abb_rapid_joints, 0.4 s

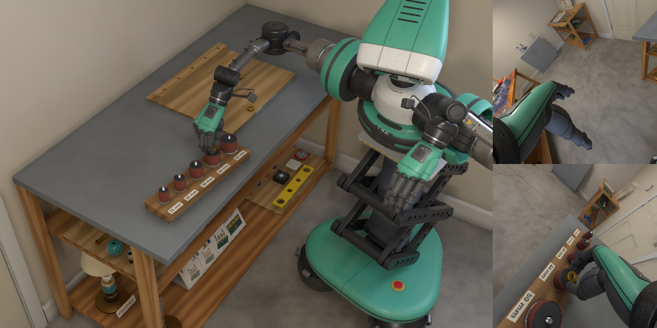R joints -25 84 47 118 82 -60 10, 508 -372 100, 1 -1 -100, 97 25 1, 21, tips 14 27 124, 24 63 126, 6 64 125, -10 43 56, -22 42 51. L joints 129 74 -69 125 91 -98 50, 441 250 308, 0 0 -100, -100 0 0, 96, tips 15 12 123, 21 -106 124, 4 -106 125, -13 -107 122, -28 -104 102. Torso joints 133. Base. Camera 1440 750 1337, -52 -54 -67, -73 69 1
T_ROB_R: MoveAbsJ [-25.0,84.0,47.0,117.9,81.6,-60.4,10.1], vmax, fine, tool0;
T_ROB_R: g_MoveTo 20.9;
T_ROB_R: Set_thumb [14.3,27.3,124.4];
T_ROB_R: Set_index [24.1,62.9,125.9];
T_ROB_R: Set_middle [6.3,63.5,125.4];
T_ROB_R: Set_ring [-10.1,43.4,55.8];
T_ROB_R: Set_little [-21.8,41.7,51.2];
T_ROB_L: MoveAbsJ [128.9,74.5,-68.6,125.3,91.4,-98.5,50.3], vmax, fine, tool0;
T_ROB_L: g_MoveTo 96.0;
T_ROB_L: Set_thumb [15.1,12.0,123.1];
T_ROB_L: Set_index [21.1,-105.7,124.2];
T_ROB_L: Set_middle [4.0,-106.2,125.3];
T_ROB_L: Set_ring [-12.5,-106.9,121.5];
T_ROB_L: Set_little [-28.1,-104.4,102.2];
Set_torso [132.5];
Set_base [0.0,0.0,0.0];

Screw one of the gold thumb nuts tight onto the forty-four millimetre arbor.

T_ROB_R: MoveAbsJ [-24.8,87.7,45.3,114.7,83.3,-57.9,9.9], vmax, fine, tool0;
T_ROB_R: g_MoveTo 28.2;
T_ROB_R: Set_thumb [14.4,24.0,124.3];
T_ROB_R: Set_index [23.8,67.4,126.0];
T_ROB_R: Set_middle [6.3,67.8,125.4];
T_ROB_R: Set_ring [-10.2,43.7,55.5];
T_ROB_R: Set_little [-21.1,40.9,52.0];
T_ROB_L: MoveAbsJ [128.8,74.6,-68.6,125.3,91.4,-98.3,50.1], vmax, fine, tool0;
Set_base [0.1,0.0,0.0];
